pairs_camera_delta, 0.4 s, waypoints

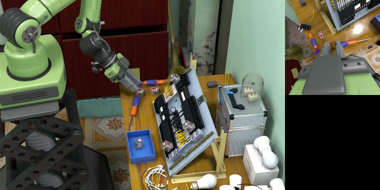R -27 -36 1741, 68 64 37, -23 66 -72, 25. Camera 1212, -2 -74 -67

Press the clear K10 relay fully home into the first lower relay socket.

position x=+1 y=-7 z=+31 rotation rx=-0.4 ry=+3.0 rz=-1.1
